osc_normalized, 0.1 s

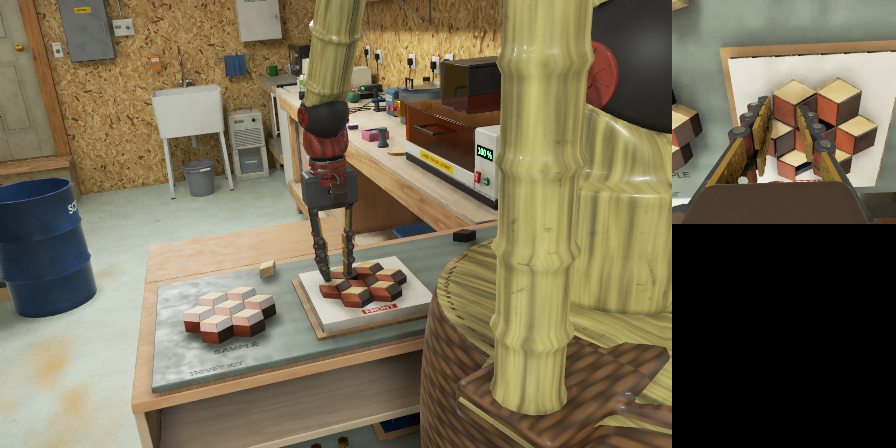R 576 -32 67, 1 0 -100, -30 -95 0, 30. Base. Camera -221 449 499, 80 -49 -35, -55 -83 -7

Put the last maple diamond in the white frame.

[0.005, -0.001, 0.026, 0.000, 0.000, 0.000, 0.55, 0.000, 0.000, 0.000]
